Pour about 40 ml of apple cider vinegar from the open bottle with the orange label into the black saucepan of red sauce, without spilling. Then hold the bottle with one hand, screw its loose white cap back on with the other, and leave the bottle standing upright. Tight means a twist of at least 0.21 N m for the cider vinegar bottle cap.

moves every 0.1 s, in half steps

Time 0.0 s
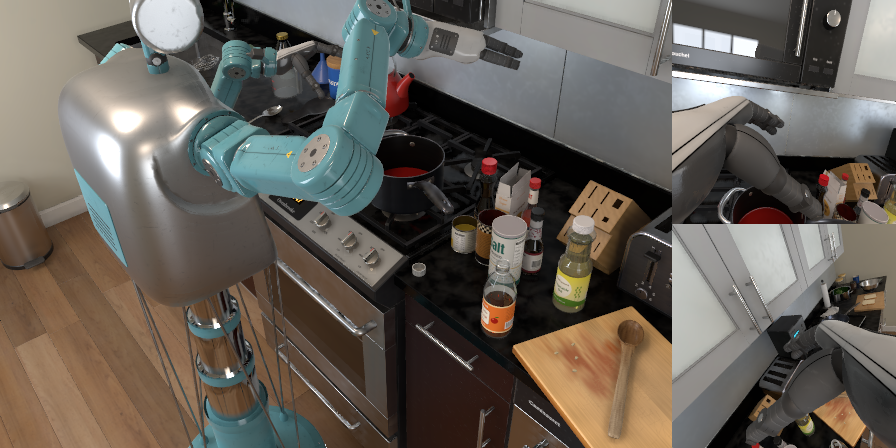C537 R550612509554547569577505436096t515488623i521606624m504606625e488615426 L486657592577550461440536428096t515512623i521394624m504394625e396698623

hold
R500502500
R506510499499498502500
R514522501496496502500
R523540503495494503500
R529558502494490505500
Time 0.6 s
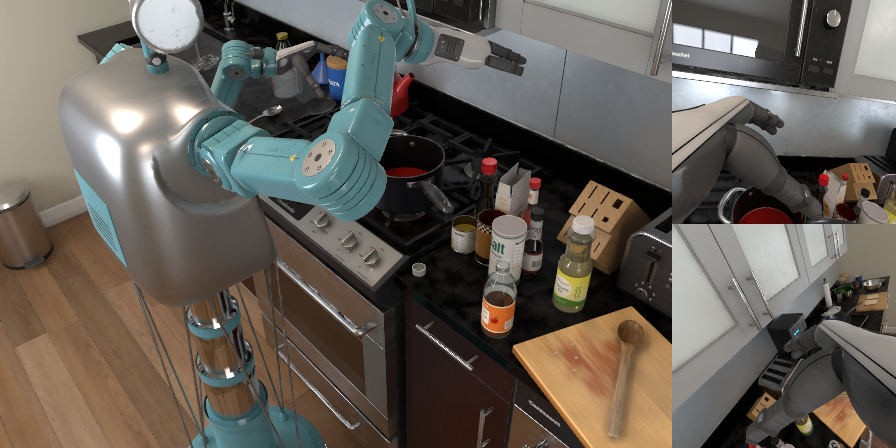C537 R553617509552550569578505438096t515488623i521606624m504606625e490618426 L486657592577550461440536428096t515512623i521394624m504394625e396698623

R533576503492488507500e527572498
R536594506489486507500
R537612508488484506500
R531628512485482506500
R523644513484480508500
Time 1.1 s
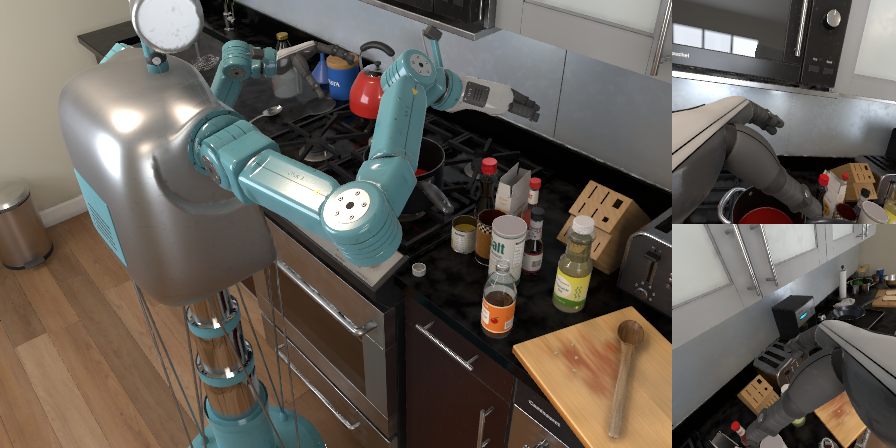C537 R561643511539559570586504449096t515488623i521606624m504606625e495640426 L486657592577550461440536428096t515512623i521394624m504394625e396698623

R514656511484480508500
R506666512482480506500e484630518
R490672515478480506500e473624522
R476672522478480506500e462622529
R461670528478478506500e451618533
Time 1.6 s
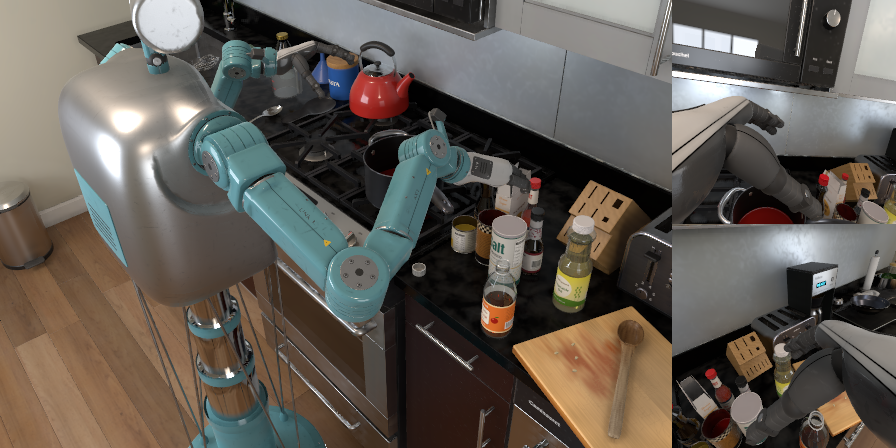C537 R560686515523573564594502465096t515488623i521606624m504606625e490672431 L486657592577550461440536428096t515512623i521394624m504394625e396698623

R447662532478478506500e442610538
R435652535479476504500e435600541
R426636539480476502500e430588541
R422620541482478504500e430576541
R424600542485480503500e432562541
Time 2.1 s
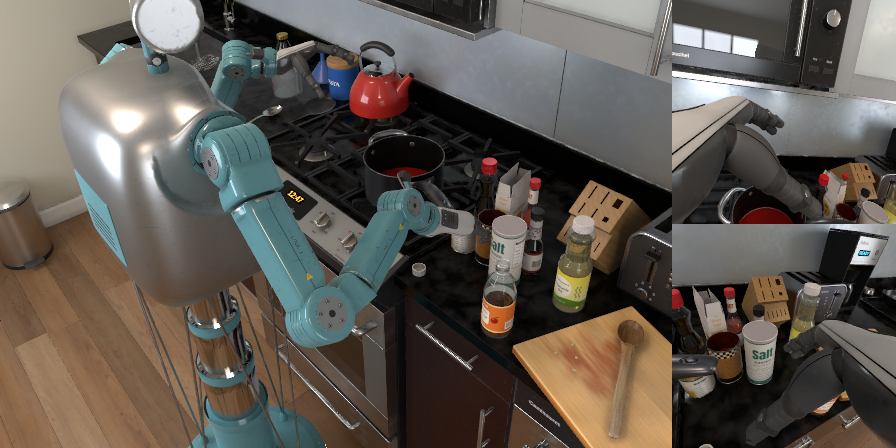C537 R543724524508584553599500485096t515488623i521606624m504606625e474697442 L486657592577550461440536428096t515512623i521394624m504394625e396698623

R428584540487480500500e438552538
R435568535490482500500e444540533
R444552530492486501500e452530529
R457536522494490501500e464520523
R472522516496492499500e476512514
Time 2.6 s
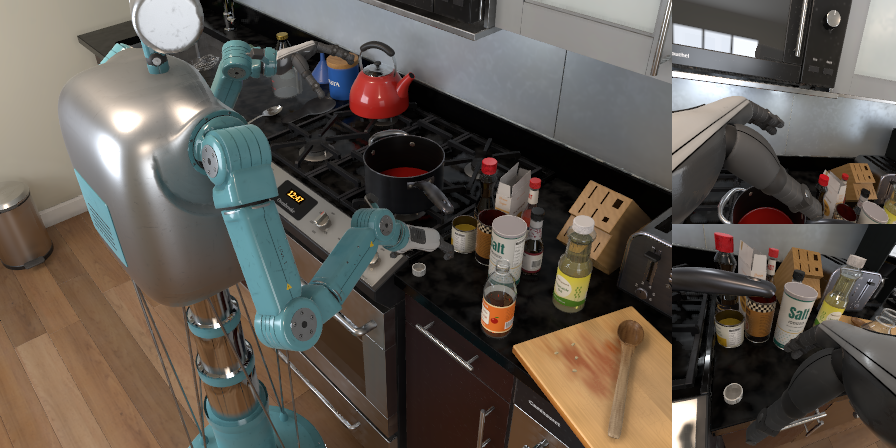C537 R527740531500589546600500499096t515488623i521606624m504606625e460707450 L486657592577550461440536428096t515512623i521394624m504394625e396698623

R485510509
hold
hold
hold
R503504502t500505501i500495501m500495500
R502508507499502502500t500510501i500490501m500489500
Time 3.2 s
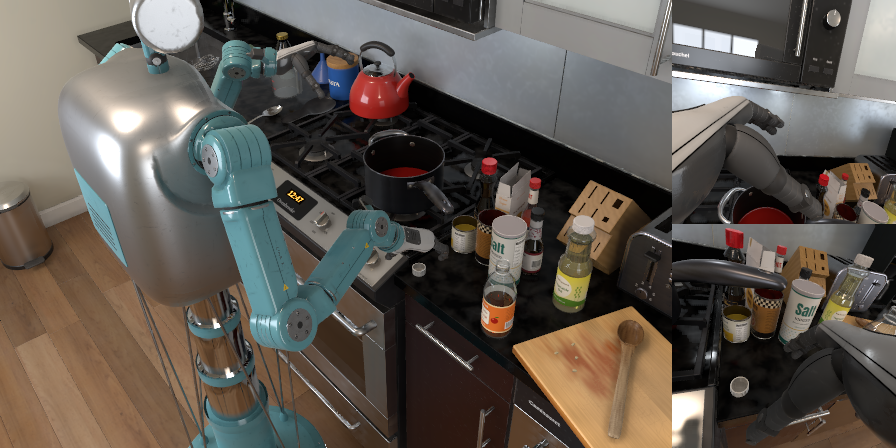C537 R525742533500589545600500502096t515488623i521605624m504606625e458708451 L486657592577550461440536428096t515512623i521394624m504394625e396698623

R505514514496504502500t500511501i500488501m500488500
R506518518494508501500t500513500i500488500m500488500
R509526525494510501500t500512500i500489500m500488500
R508532529494510501500t500512500i500489500m500488500
R510534533493510499500t500503500i500499500m500499500
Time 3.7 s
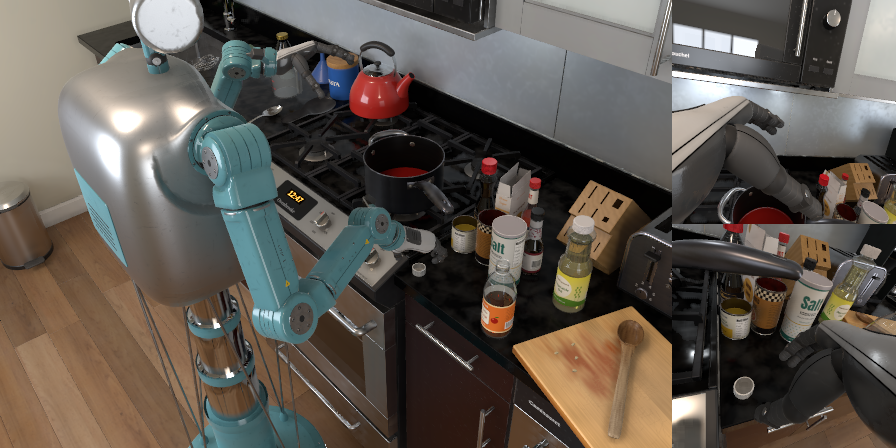C537 R526748537501591541600501496066t515506624i521587626m504588625e458711460 L486657592577550461440536428096t515512623i521394624m504394625e396698623

R510536533492510501500t500507500i500497500m500499500
R508534532492510501500t500503500i500496500m500496500
R508534529494510501500i500497500m500497500
R506534525496508499500t500507500i500494500m500495500
R505532519497504500500t500499500i500499500m500499500
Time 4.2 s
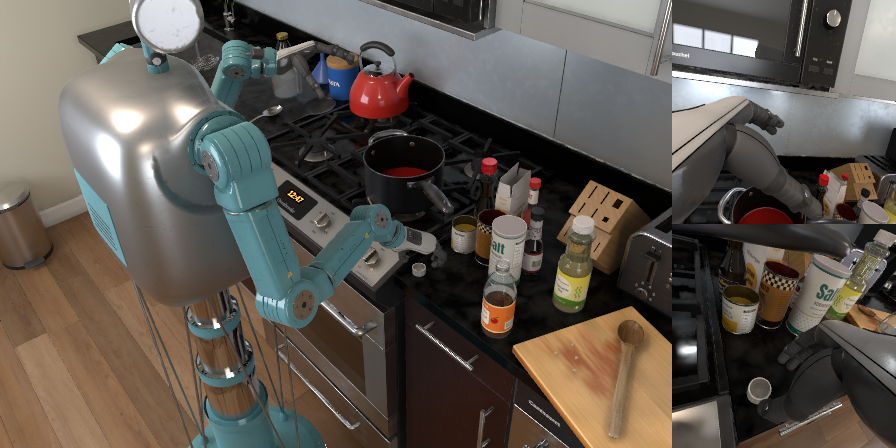C537 R529758546504594535599501487053t515513624i521581626m504582625e458714473 L486657592577550461440536428096t515512623i521394624m504394625e396698623

R503530515497502500500t500504500i500496500m500498500
R503528512t500498500i500501500
R500526510e508500506
R501520508e514498498
R502514504e516496495
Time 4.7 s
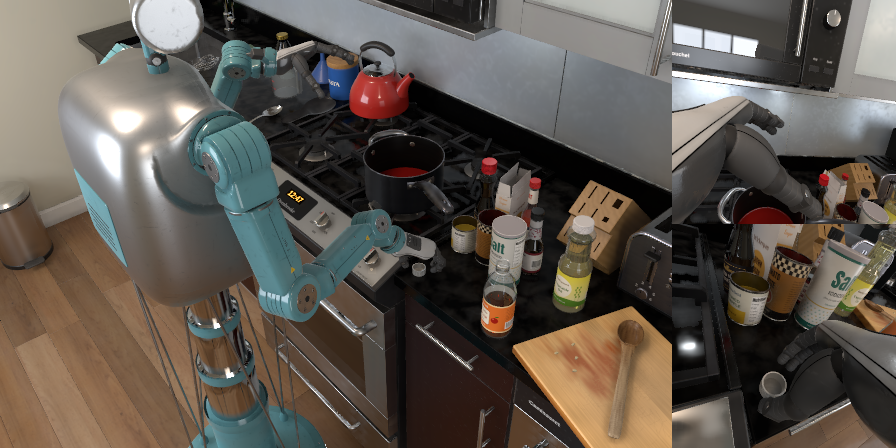C537 R529764549505594534599500486051t515514624i521580626m504581625e459715476 L486657592577550461440536428096t515512623i521394624m504394625e396698623

R502508501e512496494
Re508498496
hold
R500500500
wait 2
R500502500
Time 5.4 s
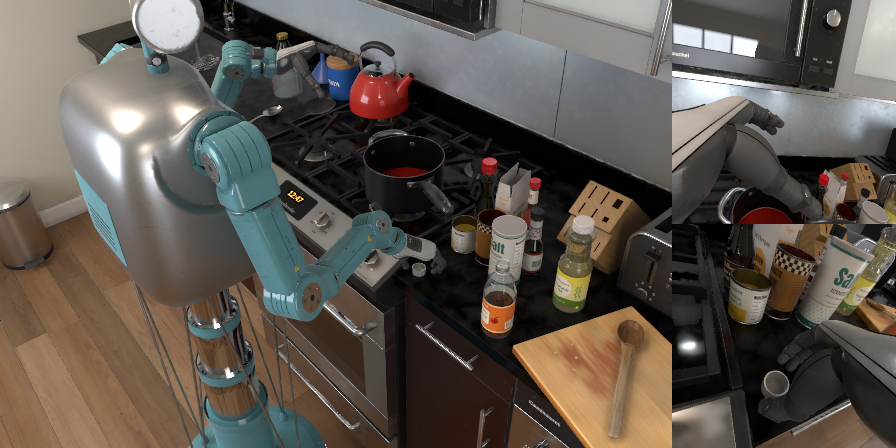C537 R529766549504594534599500486052t515514624i521580626m504581625e461714476 L486657592577550461440536428096t515512623i521394624m504394625e396698623

R500506500
R499510502
R500510500
R498510499
R500500500
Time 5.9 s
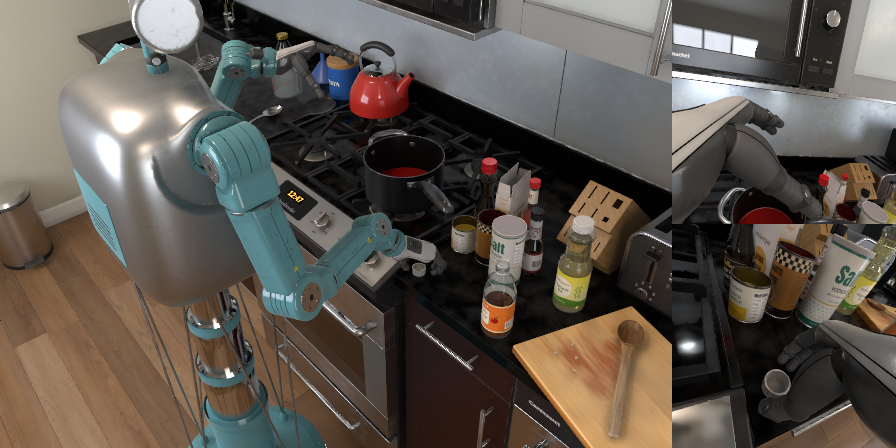C537 R530767549505594534599500486051t515514624i521580626m504580625e461714476 L485657592577550461440536428096t515512623i521394624m504394625e396698623

hold
hold
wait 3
R498500499
L504500498506502499500
L511502493518504496500
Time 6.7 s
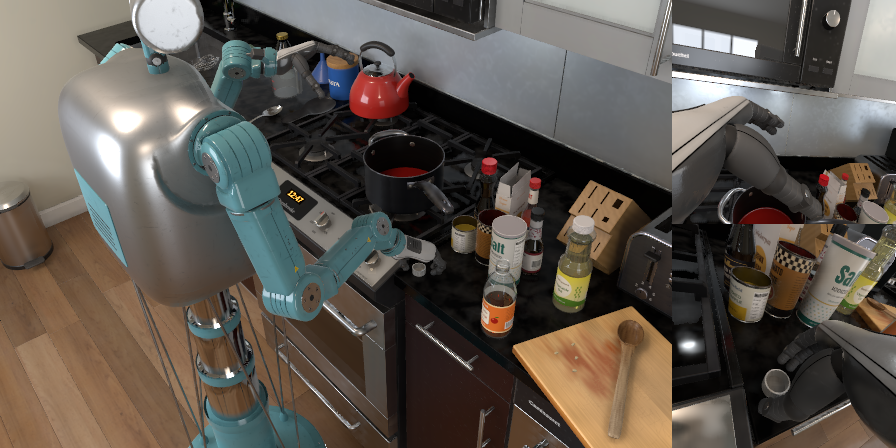C537 R529766549505594534599500486051t515514624i521580626m504580625e461714476 L486657592577551462440537429096t515512623i521394624m504394625e396698623

L520504488532508495500e505496504
L528508481546512493500e506494505
L534510476560516491500e507490508
L538514471574518487500e507488511
L541520466586520484500e509486512
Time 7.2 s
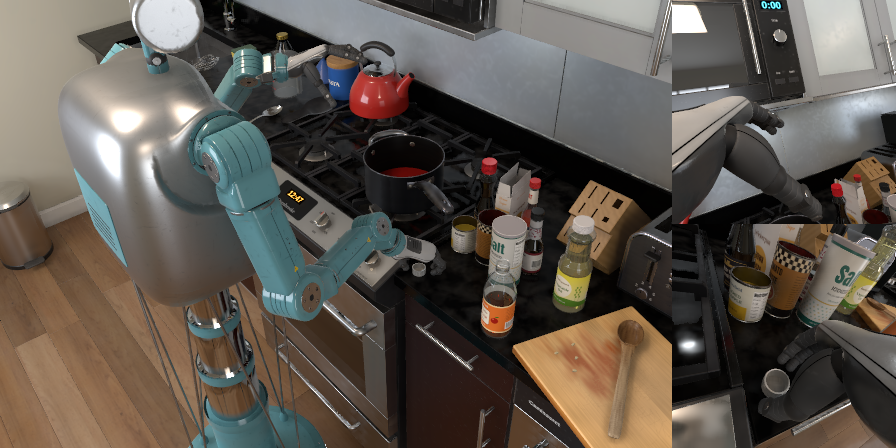C537 R529766549505594534599500486051t515514624i521580626m504580625e461714476 L492659588577559475437563454096t515512623i521394624m504394625e398696625

L542528462596520481500e509484515
L540536458606522478500e509482515
L539544454614524475500e508480516
L533552452618526473500e508480516
L524558450620526470500e508480516
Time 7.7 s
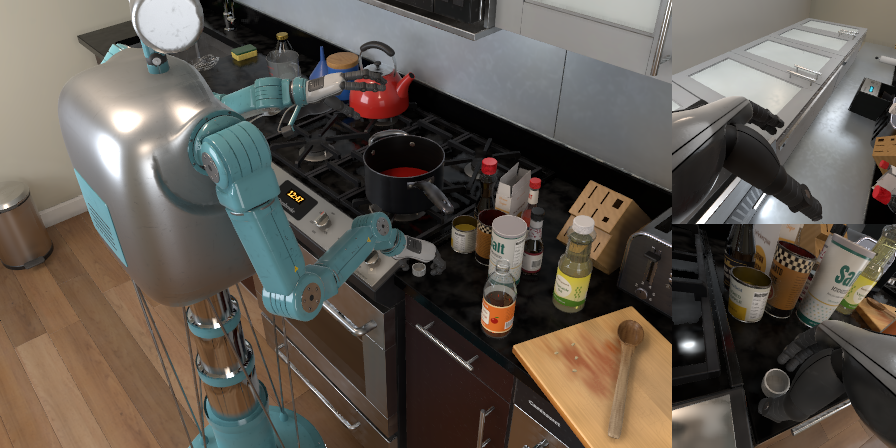C537 R529766549505594534599500486051t515514624i521580626m504580625e461714476 L504669577588545515454575547096t515512623i521394624m504394625e401691628

L515566451620528467500e506480518
L507572452615532466500e506478518
L499576453608534465500e505478516
L490576457598534465500e506478515
L483574464587534466500e505480514
